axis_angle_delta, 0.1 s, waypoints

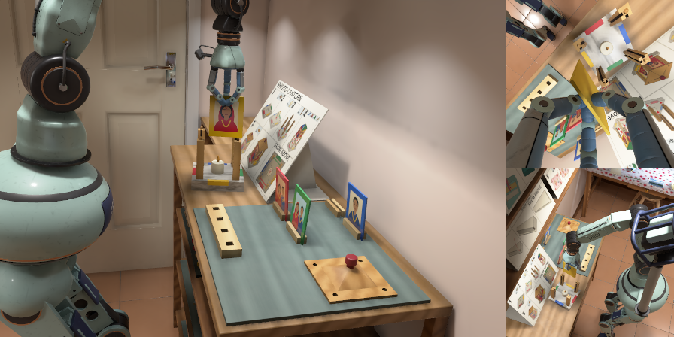R 381 135 261, 1 0 -100, 96 29 0, 1, tips 0 -10 143, 9 5 144, -6 1 142. Base. Camera 127 -1054 533, 26 90 -35, 97 -25 6

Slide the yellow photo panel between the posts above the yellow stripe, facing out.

position: -1.0 1.3 -0.3; rotation: 0.04 0.07 1.00 3.5; gripper: 0.0; thumb: 0.0 0.7 -0.4; index: -1.5 -0.9 -0.9; middle: 1.2 -0.3 -0.7
base: -0.1 0.0 0.0
